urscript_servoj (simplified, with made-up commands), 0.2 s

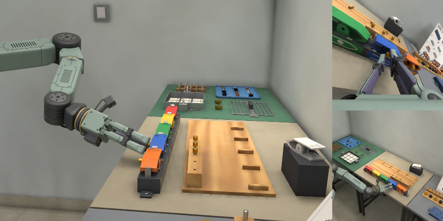R joints -27 97 109 128 -3 -64 39, 732 -331 47, 81 -52 -29, -29 -77 58, 11. Torso joints 610. Base. Camera 584 -1163 350, 24 94 -25, 97 -24 1
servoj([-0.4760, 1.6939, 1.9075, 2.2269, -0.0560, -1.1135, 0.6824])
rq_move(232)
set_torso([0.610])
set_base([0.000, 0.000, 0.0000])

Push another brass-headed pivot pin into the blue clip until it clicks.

servoj([-0.4638, 1.6875, 1.9101, 2.1920, -0.0569, -1.0927, 0.6854])
rq_move(255)
set_base([0.000, 0.000, -0.0001])
